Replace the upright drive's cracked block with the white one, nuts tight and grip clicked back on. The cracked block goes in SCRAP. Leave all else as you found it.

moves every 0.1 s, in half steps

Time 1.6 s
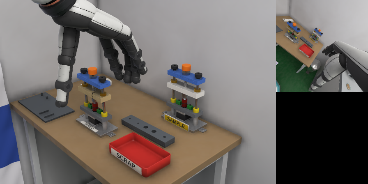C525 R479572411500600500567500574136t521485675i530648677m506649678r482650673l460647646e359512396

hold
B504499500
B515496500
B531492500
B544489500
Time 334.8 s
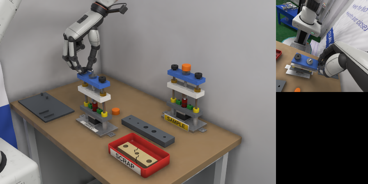C525 R454609537501600498412500452014t522549676i534585678m508585678r485561580l469560572e430521472

Rt500499500i500501500m500501500
R501498498503502502500t500498500i499502500m500501500
Rt500497500i500502500m500502500
Rt500496500i500503499m500503499
R498498499502496501500
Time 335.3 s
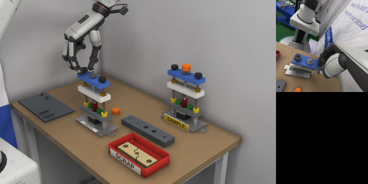C525 R455609537500600500411500455023t521545676i534589677m508589678r485561580l469560572e431520471

R498498499500474500500t500499500m500502499
R498498499500446500500m500501500
R496498500500424500500r501499501l500499501
R496498500500410500500i500499500
R496496500498400499500r501499502l500499502
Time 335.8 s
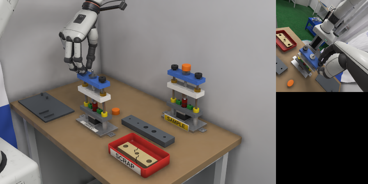C525 R454609538499600501454501411024t521544676i534590677m508591677r486560581l468559573e426522476

R496492500497394498500t500499501i500500501r500499502l501497504
R495488497497392498500t500498501r500496505l501497504
R495490497498390499500r500496505l502497504
R497492496498390499500i499501500r500497505l501499503
R497496496499390497500
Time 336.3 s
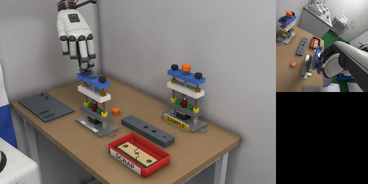C525 R454608538499600500551500414026t521543677i534591678m508591677r487556587l470555579e412513470

R496496495501390498500t500499500m501501501r500500503l501500502
R496496495501392498500r500500503l501500502
R496500495501392498500l501500502
R497504494501396498500r499500503l500500503
R497504494502400501500
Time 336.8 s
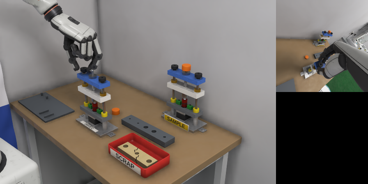C525 R453609537500600499600500497028t521542677i533591678m509592678r486556592l470555582e404500445

R498504492502404501500r499501502l500500502
R499502493503412499500r500501502l500501502
R498498495504422500500
R500496496503430502500
R503498495502442501500
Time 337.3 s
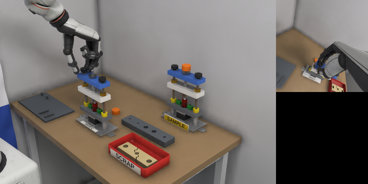C525 R453609536500600498575501566028t521542677i533591678m509592678r486557594l470556585e402497426

R503498495503454499500
R502496497504460500500
R502496497503466502500
R504498497502468501500
R503498499502470501500
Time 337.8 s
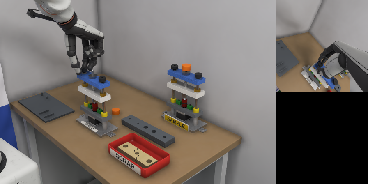C525 R453609536501600499547500588028t521542677i533591678m509592678r486557594l470556585e401497423

R503498499502472501500
R502498497502472501500
R502500497501468503500
R501500498499466502500
R501500498500462500500
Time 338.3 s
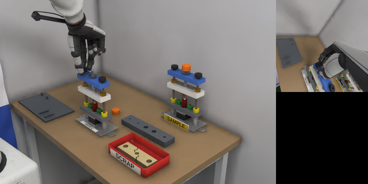C525 R453609536500600499523501597028t521542677i533591678m509592678r486557594l470556585e403497425

R501498498502458501500
R504498497501452503500
R503498499501444503500
R501500498501434503500
R501500498499422502500
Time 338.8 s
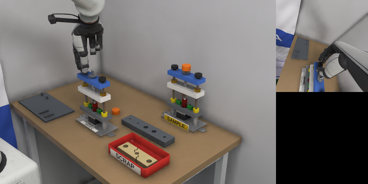C525 R454609536501600501467500594028t521542677i533591678m509592678r486557594l470556585e410498433

R503500499499412502500
R503502499498402503500
R504502497498396503500
R503502499496394503500
R503502499496404503500t500505500i500496500m500495500
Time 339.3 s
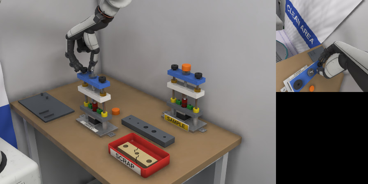C525 R454609537501600502404500529028t521542677i533591678m509592678r486557594l470556585e426508453

R501502498495436502500m500494500
R499500497496468500500t500505500i500495500m500494499
R500500496497488501500t500501500i500499500m500499499
R502500497t501507498i500497499m499496498r500500498l501500499
Rt502516495i499493498m499493497r500500496l501500496
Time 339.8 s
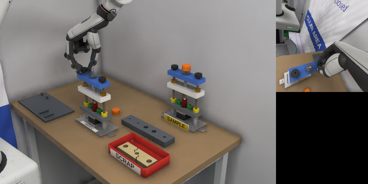C525 R454609537500600501400499507018t521548676i534588678m509586677r486557593l470556584e430513461

R499498497498500499500t502518494i499491497m499491496r500500496
R499498497t501514495m500493497r500500496l501501496
R499498497500512500500t501516495i498490497m500492497r500500496l501501496
R498498495500540500500r500500496
R499498493500568500500t502518495i498490497r500501496l500501497
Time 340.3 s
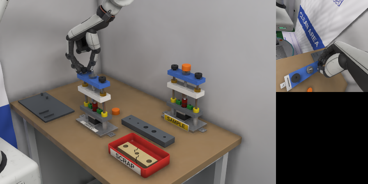C525 R454609537500600499404500526014t520549676i534586678m509583677r486557586l470557578e429511458

R498498495501590498500t503520494i498489497m500492497r500501496l500501497
R498496495501604498500t504522493m500491497r500501496l500501497
R497496494503606499500i498489496r500501496l500501497
R497498494504598497500r499501497l500501497
R496498495502586497500
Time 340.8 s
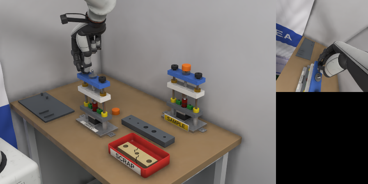C525 R454609536499600499461501592014t520549676i534585677m509583677r486558581l469559573e416500439

R496496495502578497500m499491496r499502499
R497496496504568497500
R497496498502558497500
R497496498501550498500r500502499
R497496498501544498500
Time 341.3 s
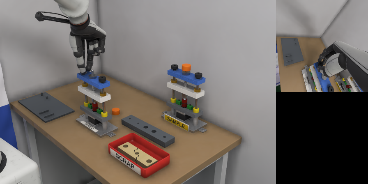C525 R454609536499600500517501598013t520550676i534586677m508583677r486560580l469559573e405497427

R497496498501538498500
R496496500499534497500
R497496501499530497500
R497496501501530498500t506521493
R497496501501530498500
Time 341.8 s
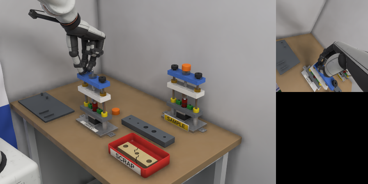C525 R453610536499600500544500590013t519550676i534585677m508583677r486561580l469559572e402497423

R497496501499530497500
R497496501498530499500
R497496501500532500500
R497498501501538498500
R496498503499546497500
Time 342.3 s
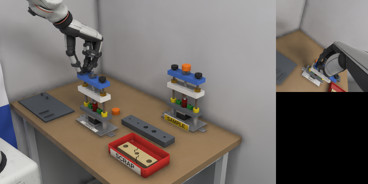C525 R453610536499600500573500569013t521550676i534586677m508583677r486561580l469559572e401497424

R496496503498554499500
R496496503498568499500
R498496503499580497500
R497496505499590497500
R500496504498594499500
